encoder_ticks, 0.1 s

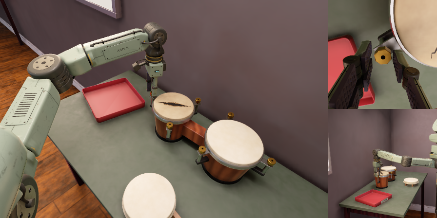R joints -16 99 83 72 -96 -100 9, 800 -210 179, 0 0 -100, -91 -41 0, 29. Torso joints 620. Base. Camera 122 -303 697, 74 4 -68, 12 -99 7
1861,3175,2988,2866,951,912,2152,29,620,0,0,2048

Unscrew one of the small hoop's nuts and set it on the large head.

1862,3169,2979,2866,959,905,2486,29,618,0,0,2048
